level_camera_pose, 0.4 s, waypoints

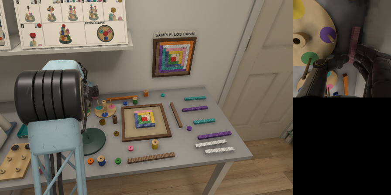R -334 664 782, -1 93 36, -3 -36 93, 19, tips 0 9 162, 30 51 178, 0 51 178, -30 49 177. Camera 679, 0 63 78, 100 -1 0
R417666445499593536497464593019t500500500i500500500m500500500r500500500

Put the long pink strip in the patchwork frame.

R419666445499593536496464593019t500501499i500498499m500499500r500501501
